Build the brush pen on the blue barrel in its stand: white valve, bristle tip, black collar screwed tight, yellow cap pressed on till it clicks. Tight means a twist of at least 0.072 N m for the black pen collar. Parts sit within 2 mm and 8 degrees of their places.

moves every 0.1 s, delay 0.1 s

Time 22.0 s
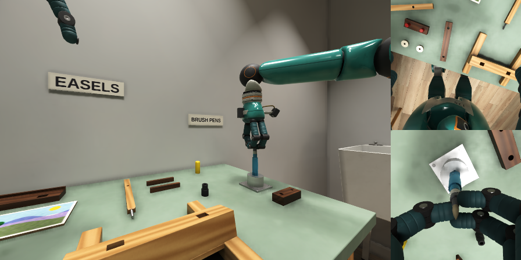C500 R547516359502600497503497400000t500492627i512509629m488501628e607462319 L441463289500600500569500572126t500575645i512426647m488426647e411421223

Rt500498500i500502500m500502500
Rt500496500i500504500m500504500
R500500500t500495501i500505501m500505501
R500496500t500484502i500514502m500517502e500495499
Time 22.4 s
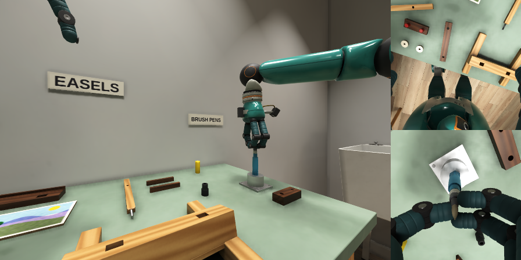C500 R547516359501600497503497400000t500491627i512511628m488504628e607462319 L441462289500600500569500572126t500575645i512426647m488426647e411421222

R500488500t500481503i500511502m500517502e501497499
R500475500t500487502i500507501m500514502e499498501
R496465498t500497501e495496504
R478471492500498500500t500502500i500501500
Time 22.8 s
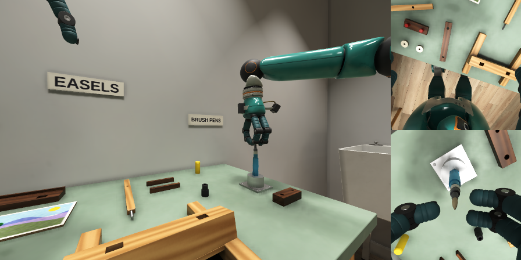C500 R547509359501600497503497400030t500474629i512522630m488520630e606461319 L441463289500600500569500572126t500575645i512426647m488426647e411421222

R460485485501495500500
R451498482501491500500
R449508481501488501500
R451517481500487501500
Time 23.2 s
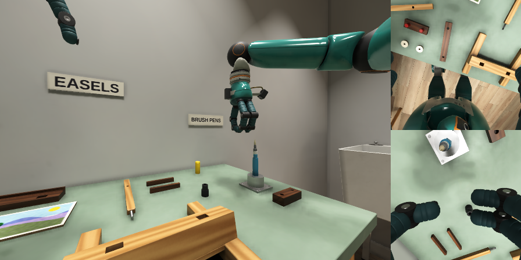C500 R529504353501600498513498401029t500476629i512522630m488522630e595455327 L441463289500600500569500572126t500575645i512426647m488426647e411421222

R455523482500487501500
R462533485501487501500
R469541488501487501500
R481543493501490501500
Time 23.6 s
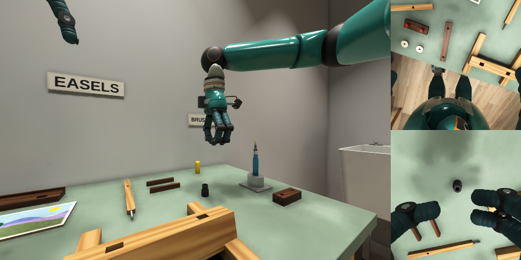C500 R511516346501600499532499405029t500476629i512522630m488522630e582450333 L441463289500600500569500572126t500575645i512426647m488426647e412421222

R491541497500494501500
R497530499
R499518500
R500508500
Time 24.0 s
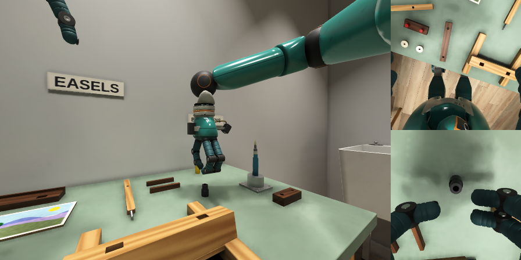C500 R507531344501600500539499408029t500476629i512522630m488522630e577450335 L441463289500600500569500572126t500575645i512426647m488426647e412421222

hold
R501500500
hold
R500500500
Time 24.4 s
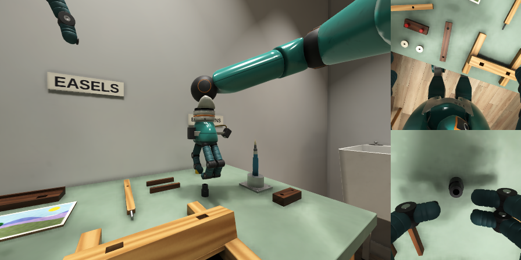C500 R507532344500600500539500408029t500476629i512522630m488522630e577450334 L441463289500600500569500572126t500575645i512426647m488426647e412421222

hold
hold
hold
hold
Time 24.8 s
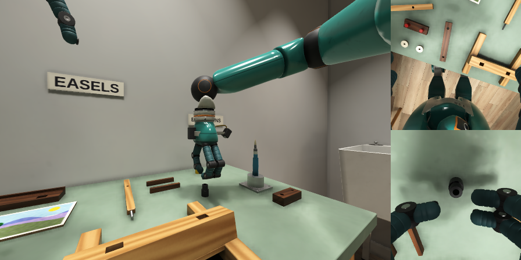C500 R507532344500600500539500408029t500476629i512522630m488522630e577450334 L441463289500600500569500572126t500575645i512426647m488426647e411421222

R500505500
R500511501
R501519501
R501523501
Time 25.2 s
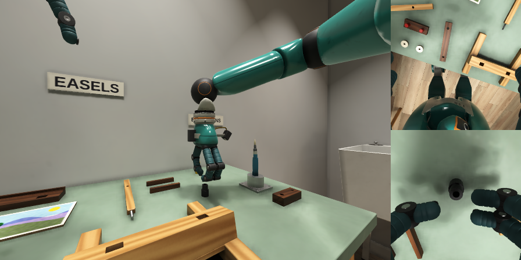C500 R507535345500600500539500408029t500476629i512522630m488522630e576451335 L441463289500600500569500572126t500575645i512426647m488426647e411421222

R500522500
R500517500
R500511500
R500507500
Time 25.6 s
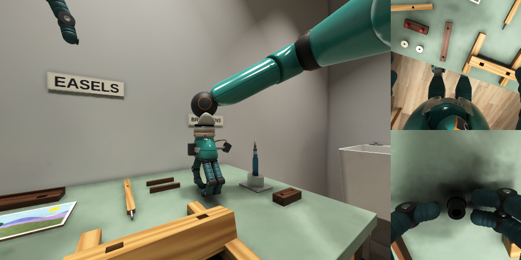C500 R508544345500600500539499408029t500476629i512522630m488522630e573451336 L441463289500600500569500572126t500575645i512426647m488426647e412421222

R500504500
hold
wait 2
Rt500506500i500495500m500495500
hold
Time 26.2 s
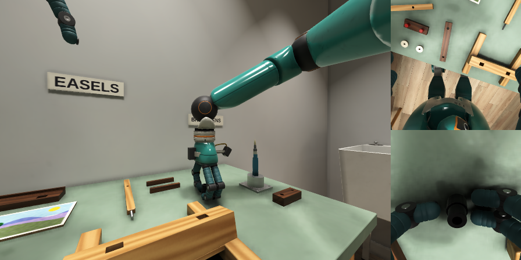C500 R508545345500600500539500408029t500476629i512522630m488522630e572451336 L441463289500600500569500572126t500575645i512426647m488426647e411421222

Rm500495500
Rt500503500i500495500m500495500
Ri500495500m500495500
Rt500502500m500495500
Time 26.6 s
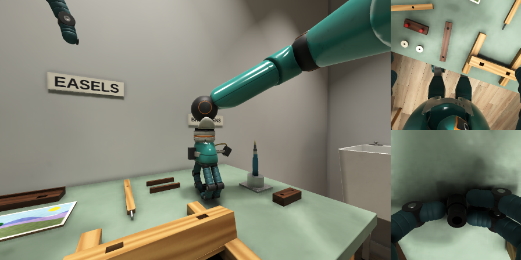C500 R507545345500600500539500408017t500482629i512516630m488516630e572451336 L441463289500600500569500572126t500575645i512426647m488426647e411421222

Rt500503500i500495500m500495500
Rt500499500i500501500m500495500
Ri500501500m500495500
Rt500502499i500498499m500499499
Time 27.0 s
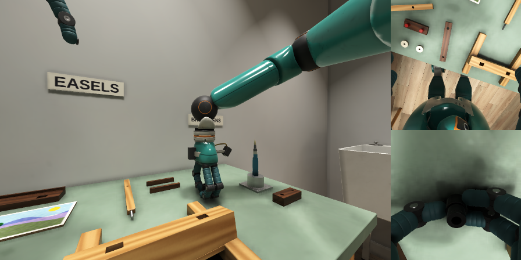C500 R507545345500600500539500408013t500482630i512514631m488511631e572451336 L441463289500600500569500572126t500575645i512426647m488426647e411421222

Rt500506497i500496498m500499498
Rt500505498m500500499
R500497500t500504498m500499499
R500490500t500504498i500495498m500498499
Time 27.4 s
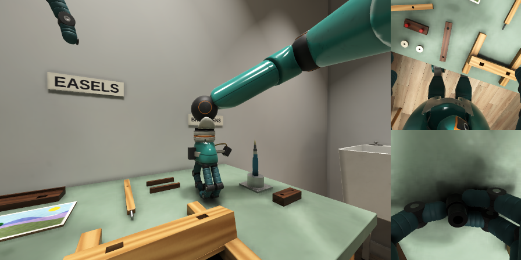C500 R508545345500600500539500408011t500484629i512514631m488510630e573451336 L441463289500600500569500572126t500575645i512426647m488426647e411421222

R501478500
R503465501t500505498i500494498m500496499
R506456502500498500500m500496498
R510452504500496500500t500506498i500493497
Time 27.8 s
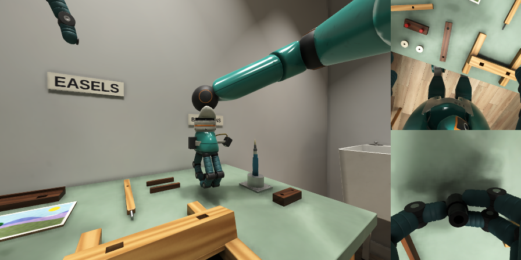C500 R508533345500600500539500408011t500484629i512514631m488510630e579450334 L441463289500600500569500572126t500575645i512426647m488426647e412421222

R517453506500494500500t500507497m500495497
R525456509500492499500i500492496
R532463512500492499500
R538471514500492499500
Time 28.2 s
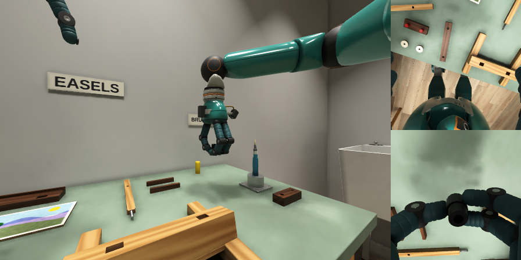C500 R517513348500600500549500413011t500484629i512514631m488510630e591454329 L441463289500600500569500572126t500575645i512426647m488426647e411421222

R544478516500492499500e529515485
R546485517500492499500e528514483
R545491517500493499500
R540496515500494499500
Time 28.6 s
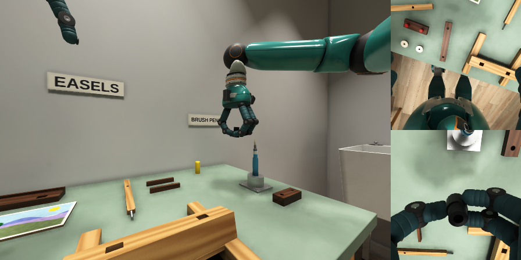C500 R536505355500600500559500419011t500484629i512514631m488510630e603461322 L441463289500600500569500572126t500575645i512426647m488426647e411422222

R530499511
R520500508
R510500504
hold
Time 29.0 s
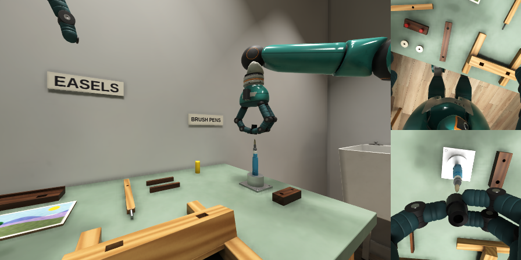C500 R548504359500600500562500421011t500484629i512514631m488510630e607464319 L441463289500600500569500572126t500575645i512426647m488426647e411421222

hold
R500500500
hold
R500504500499499499500
R499510500498499497500
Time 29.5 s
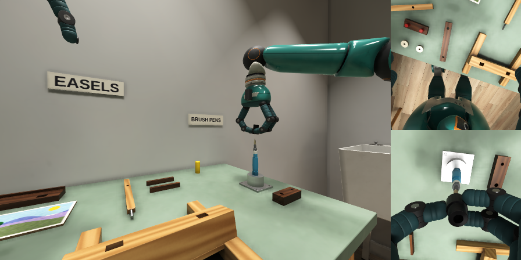C500 R548504359501600500562499422011t500484629i512514631m488510630e607464319 L441463289500600500569500572126t500575645i512426647m488426647e411421222

R498516500497500495500
R499521500497501495500
R499521500498500497500
R500517500
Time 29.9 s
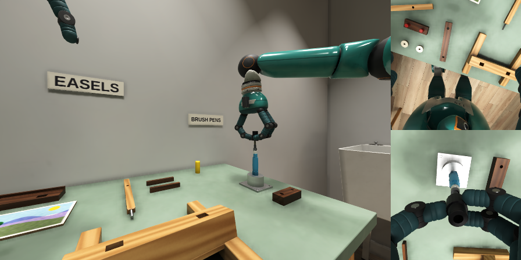C500 R548512359507600496562492422011t500484629i512514631m488510630e605462321 L441463289500600500569500572126t500575645i512426647m488426647e411421222

R500512500
R500510500
R500510500i500491495
R500510500
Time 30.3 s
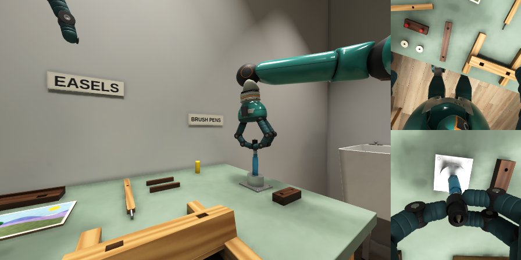C500 R548517359508600495562492422011t500484629i512514631m488510630e605463321 L441463289500600500569500572126t500575645i512426647m488426647e411421222

R500510500
R501510500
R501509500500503500500t500506498i500493497m500498500
R500505501500509500500e499496500
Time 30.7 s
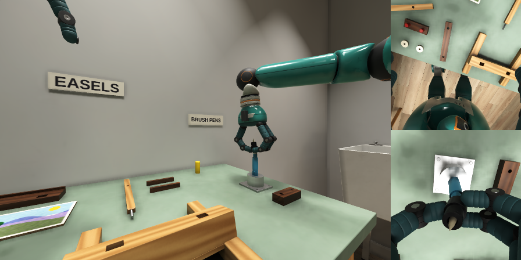C500 R548520359508600495562492422009t500485629i512513630m488508629e605463321 L441463289500600500569500572126t500575645i512426647m488426647e411421222

R500501500500519500500
R500500500500530500500
R500500501500540501500
R500500501500548501500
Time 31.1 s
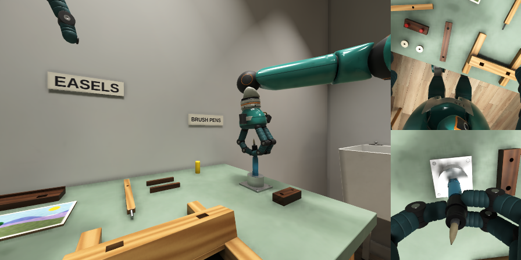C500 R548521359506600493531492405009t500485629i512513630m488509630e606463320 L441463289500600500569500572126t500575645i512426647m488426647e411421222

R501500501500554500500e503499497
R501500501500555500500
R501501500500555501500
R501501500500555501500e507501493
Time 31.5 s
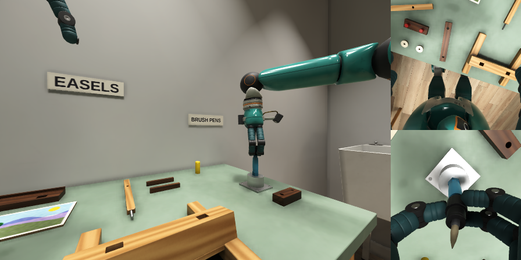C500 R548521360499600492454492411009t500485629i512513630m488509630e608464318 L441463289500600500569500572126t500575645i512426647m488426647e411421222

R501500500499555500500
R500500500500555500500
R500500499500555501500e507500492
R501500499500555501500
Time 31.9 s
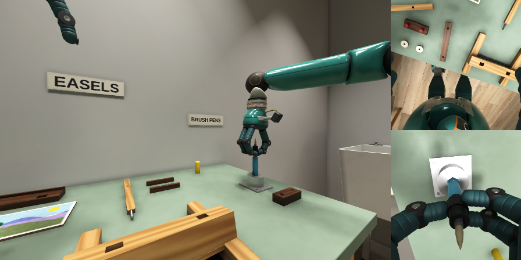C500 R548521360493600495404492473009t500485629i512513630m488509630e610463315 L441463289500600500569500572126t500575645i512426647m488426647e411421222

R501500499500555501500
R500500500500555501500
R500500499500555501500e503498496
R500500499500555500500
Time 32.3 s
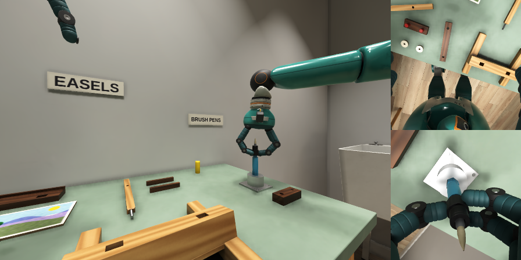C500 R548521360491600502415492552009t500485629i512513630m488509630e613463313 L441463289500600500569500572126t500575645i512426647m488426647e411421222

R499500499500556500500
R499500499500556501500e499496500
R499500499500555501500
R499500500500555501500
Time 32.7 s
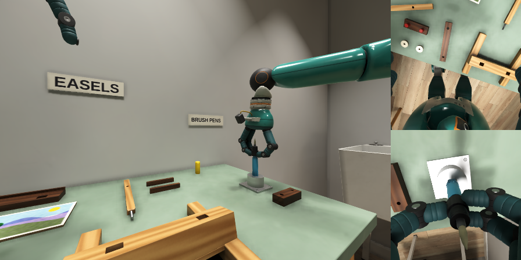C500 R549522359495600507481492598009t500485628i512513631m488509630e612462313 L441463289500600500569500572126t500575645i512426647m488426647e411422222

R499500500500556500500
R499500500500556500500
R499500500501555500500
R499500500501555500500i500491495m500496498
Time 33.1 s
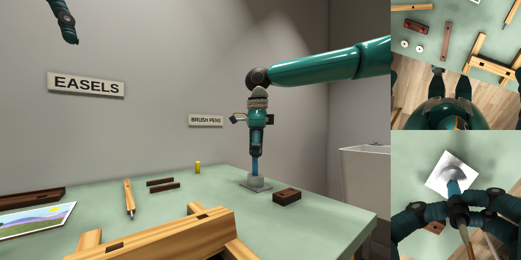C500 R548522359503600508559492580009t500485629i512513631m488509630e610461316 L441463289500600500569500572126t500575645i512426647m488426647e411421222

R499500500500555501500
R499500501500556501500
R499500501500551500500
R499500500500541500500
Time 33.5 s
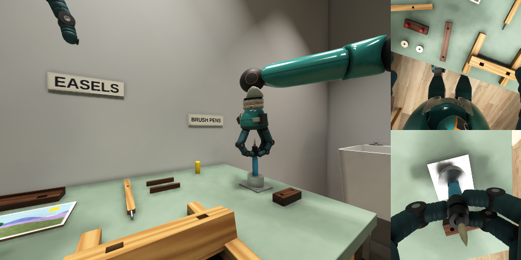C500 R548522359508600504599492512009t500485629i512513631m488509630e607460319 L441463289500600500569500572126t500575645i512426647m488426647e412421222

R500500500500527500500
R500500500500513500500
hold
hold
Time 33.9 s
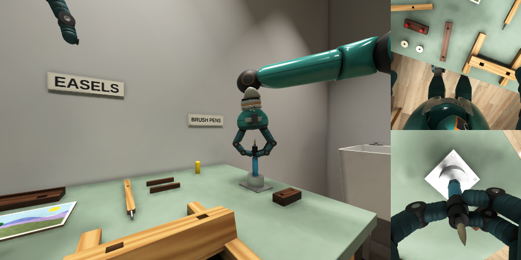C500 R548522359509600501597492479009t500485629i512513631m488509630e606460319 L441463289500600500569500572126t500575645i512426647m488426647e412421222

R500500501t500504499i500493496m500497499
R501500502500498500500t500501500i500497499m500499500
R501500501500494500500t500499500i500501500m500501500
R500500500500487500500t500498500i500502500m500502500
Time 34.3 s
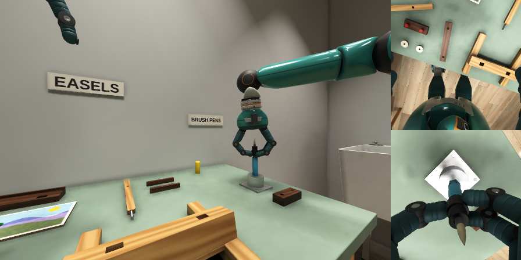C500 R548522359509600501598492481010t500485629i512514631m488509630e606460319 L441463289500600500569500572126t500575645i512426647m488426647e411421222

R500500500500475500500t500497500i500503500m500504500
R500500500500463501500t500496500i500504499m500505500e505500495
R500500500499454501500
R500500500499447501500t500499500m500503500
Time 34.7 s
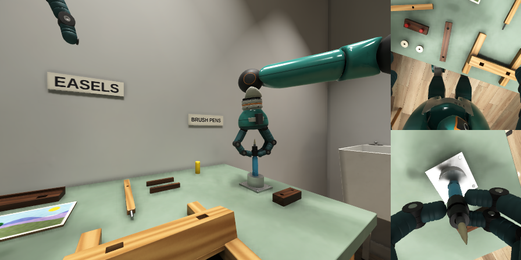C500 R548522359506600504597493524018t500481629i512517631m488513630e608460318 L441463289500600500569500572126t500575645i512426647m488426647e412421222

R500500499498444501500
R501500499498444500500e504503496
R501500500498444500500m500503500
R501499500498444500500
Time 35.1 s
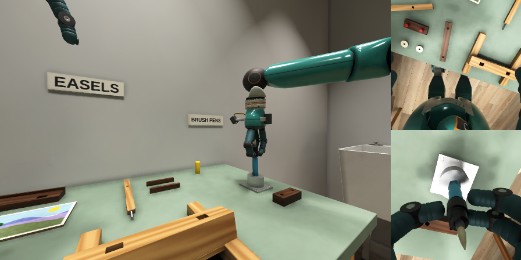C500 R548522359501600505548495587020t500481629i512519630m488516631e610462316 L441463289500600500569500572126t500575645i512426647m488426647e411422222

R501499500498444499500
R500500500498444499500e499500501
R500500500498445498500
R500500500499445498500
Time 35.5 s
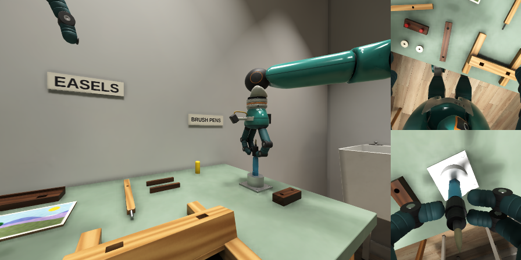C500 R548521359499600501468498595021t500481629i512519630m488518631e610463316 L441463289500600500569500572126t500575645i512426647m488426647e411421222

R500500501499444498500
R501499501500444499500e499500501
R501499500500444499500
R500500500500444499500
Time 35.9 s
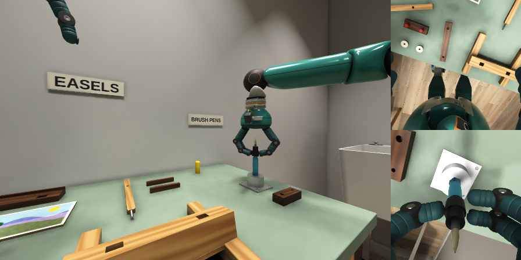C500 R548521359500600500408500540021t500481629i512519630m488518631e610464317 L441463289500600500569500572126t500575645i512426647m488426647e411421222

R500500501500444499500
R500500501500444500500e500501500
R500500500499444500500
R500499500500444499500
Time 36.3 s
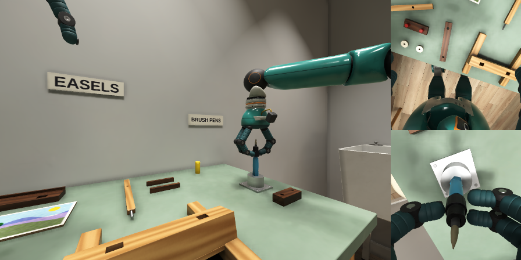C500 R548521359500600500409500458021t500481629i512519630m488518631e610465317 L441463289500600500569500572126t500575645i512426647m488426647e411421222

R499499501500445499500
R499500501500444499500e499500501
R499500500500444500500
R500500500500445500500
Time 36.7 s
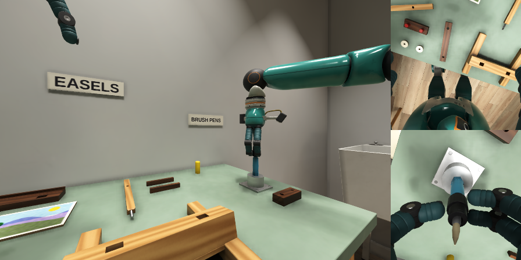C500 R548521360500600500470500405021t500481629i512519630m488518631e609466317 L441463289500600500569500572126t500575645i512426647m488426647e411422222

R500500500500454500500
R500500500500465500500e500499500
R500499500500480499500
hold
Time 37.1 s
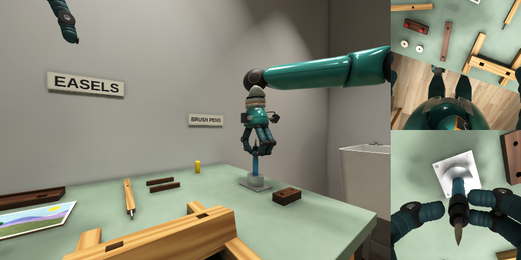C500 R548521360500600500530500405021t500481629i512519630m488518631e609466317 L441463289500600500569500572126t500575645i512426647m488426647e411421222

hold
hold
R500500499t500504500i500496500m500496500
R500500498t500505500i500495500m500495500
Rm500495500
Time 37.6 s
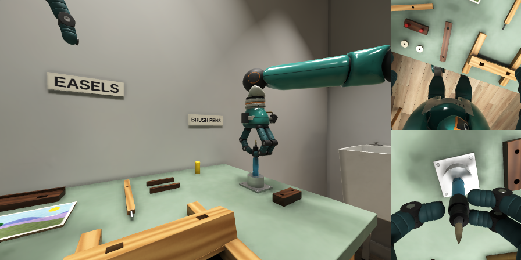C500 R548521359501600500533500405018t500482629i512517630m488517631e609466317 L441463289500600500569500572126t500575645i512426647m488426647e411421222

R500501500500501500500t500503500i500495500m500495500
R500501500500502500500t500498500i500501500m500495500
R500500500500505500500t500500499i500499499m500499499
R500500500500514501500t500505497i500496498m500497498
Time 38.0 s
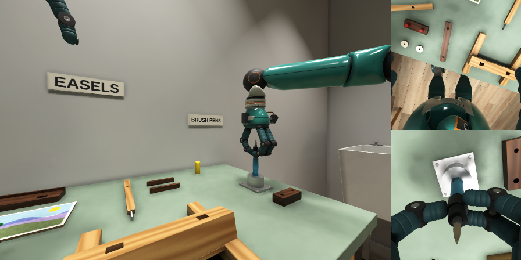C500 R548521359501600500530500405013t500484629i512515631m488512631e609466317 L441463289500600500569500572126t500575645i512426647m488426647e411421222

R501500500500525501500t500507496i500494497m500496497
R501500500500540500500
R500500500500552500500t500507497i500494497m500495497e499496500
R500500500500556501500i500493497
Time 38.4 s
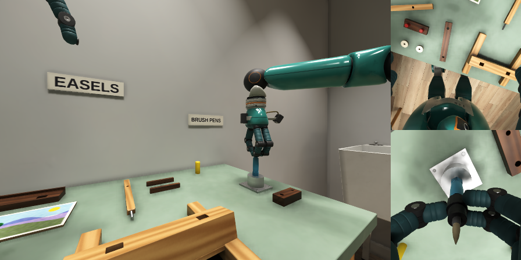C500 R548521359500600500484500401011t500485628i512514630m488512630e609466317 L441463289500600500569500572126t500575645i512426647m488426647e412422222

R501500500500558501500t500508497i500492497m500494497
R501500500500558500500t500509495m500493496
R500501499500558500500i500491496m500492496e500495499
R500501499500558500500
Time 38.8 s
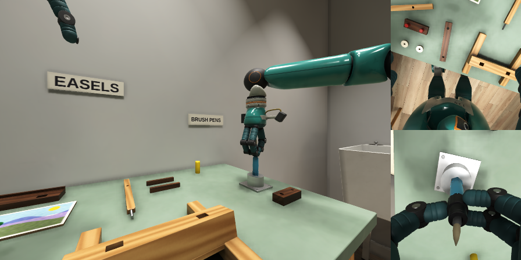C500 R548521359500600500415500448011t500485629i512515631m488512631e609465317 L441463289500600500569500572126t500575645i512426647m488426647e411421222

R500501499500558500500
R500501500501558500500
R500501500501558500500e501497499
R500501499500558501500
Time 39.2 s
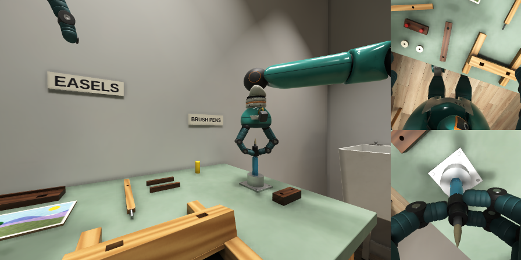C500 R548521359500600500405500531011t500485629i512515631m488512631e610464317 L441463289500600500569500572126t500575645i512426647m488426647e411421222

R500501499500558501500
R500501499500558500500e499496500
R500501500500558500500
R499501500500558501500
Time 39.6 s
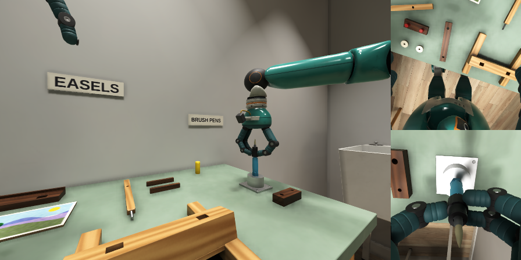C500 R548521359500600500463500593011t500485629i512515631m488512631e610463316 L441463289500600500569500572126t500575645i512426647m488426647e411422222

R499501500500557501500
R500501500499558500500e499495500
R500501500499558500500
R499501500500558501500
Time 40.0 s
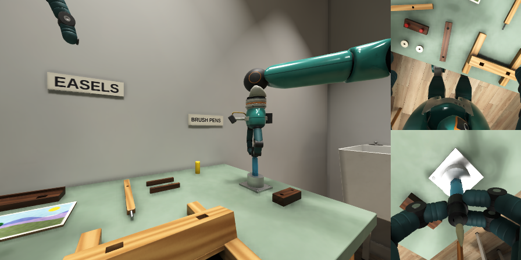C500 R548521359500600500546500589011t500485629i512515631m488512631e609462316 L441463289500600500569500572126t500575645i512426647m488426647e411422222

R499501500500558501500
R499501500500558501500e499495500
R499501500500556501500
R499502500500547500500
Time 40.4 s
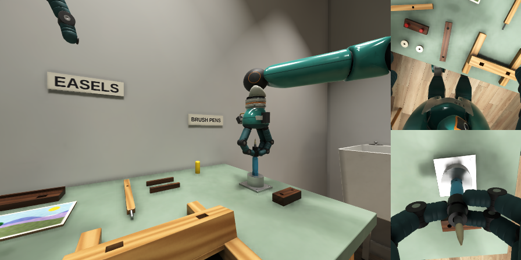C500 R548521359500600500597500523011t500485629i512515631m488512631e609460316 L441463289500600501569500572126t500575645i512426647m488426647e411421222

R500501501500537500500
R500501501500520501500
R500501500500507501500
hold
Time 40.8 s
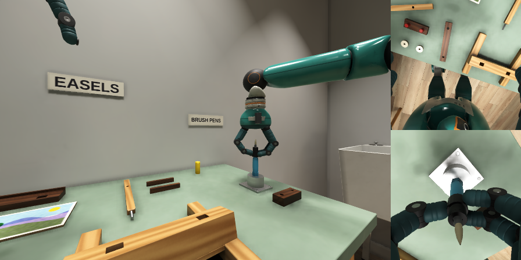C500 R548521359500600500598500479011t500485629i512514630m488512630e609461316 L441463289500600500569500572126t500575645i512426647m488426647e411421222

hold
Rt500506497i500493497m500494497
R500501500500498500500t500502499i500497499m500498499
R500501500500493500500t500499500i500501500m500501500
R500501500500486500500t500498500i500502500m500502500
